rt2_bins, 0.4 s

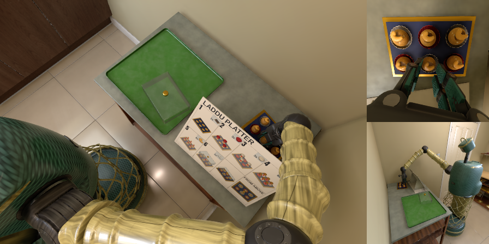R 723 -579 60, 1 0 -100, -51 -86 -1, 34. Base. Camera 327 -379 930, 25 15 -96, 63 -78 4

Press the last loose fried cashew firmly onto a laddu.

0 126 130 137 128 128 128 178 128 128 128
